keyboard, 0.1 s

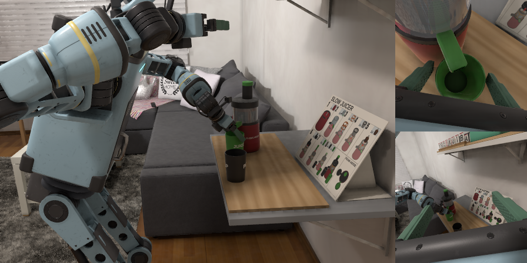R 10 40 950, 51 7 86, 86 -8 -51, 110. L 141 508 1554, 57 77 27, 43 0 -90, 97. Base. Camera 1356, -1 30 95, 100 4 0

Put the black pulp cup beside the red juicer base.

L> r14
